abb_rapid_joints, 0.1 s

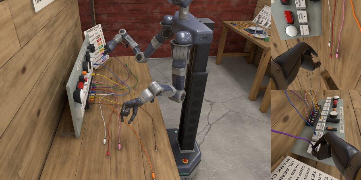R joints 18 43 33 77 37 -101 -132, 587 -392 1017, 75 -12 -64, 16 99 0, 3, tips 15 33 124, 16 58 125, 7 45 64, -10 42 57, -22 41 52. L joints 72 5 -25 114 27 -64 -88, 421 488 971, 33 69 -64, -90 43 0, 12, tips 15 -27 125, 15 -66 125, 6 -44 75, -10 -40 66, -21 -40 59. Torso joints 635. Base. Camera 424 1415 1733, -5 -85 -52, -100 6 0
T_ROB_R: MoveAbsJ [18.3,43.2,32.8,77.3,37.2,-100.8,-131.8], vmax, fine, tool0;
T_ROB_R: g_MoveTo 3.0;
T_ROB_R: Set_thumb [15.3,33.2,123.8];
T_ROB_R: Set_index [16.2,57.6,125.5];
T_ROB_R: Set_middle [6.7,44.9,63.9];
T_ROB_R: Set_ring [-9.8,42.5,56.7];
T_ROB_R: Set_little [-21.7,41.3,51.6];
T_ROB_L: MoveAbsJ [71.9,5.3,-25.0,113.9,27.0,-64.4,-88.3], vmax, fine, tool0;
T_ROB_L: g_MoveTo 12.4;
T_ROB_L: Set_thumb [14.8,-27.4,124.6];
T_ROB_L: Set_index [15.1,-65.8,125.5];
T_ROB_L: Set_middle [6.3,-43.9,74.5];
T_ROB_L: Set_ring [-9.7,-40.1,65.8];
T_ROB_L: Set_little [-21.1,-39.5,59.1];
Set_torso [635.1];
Set_base [0.0,0.0,0.0];

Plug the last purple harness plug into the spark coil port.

T_ROB_R: MoveAbsJ [19.0,47.7,30.3,66.6,38.1,-100.0,-137.4], vmax, fine, tool0;
T_ROB_R: g_MoveTo 0.0;
T_ROB_R: Set_thumb [16.3,42.2,120.8];
T_ROB_R: Set_index [17.2,48.6,122.5];
T_ROB_R: Set_middle [6.7,44.7,63.3];
T_ROB_R: Set_ring [-9.8,42.5,56.6];
T_ROB_R: Set_little [-21.3,41.3,51.7];
T_ROB_L: MoveAbsJ [71.9,5.2,-25.0,114.0,27.0,-64.4,-88.3], vmax, fine, tool0;
T_ROB_L: g_MoveTo 12.2;
T_ROB_L: Set_thumb [14.5,-27.5,124.9];
T_ROB_L: Set_index [14.6,-65.9,125.5];
T_ROB_L: Set_middle [6.2,-43.7,74.5];
T_ROB_L: Set_ring [-9.8,-40.0,65.4];
T_ROB_L: Set_little [-20.8,-39.6,58.7];
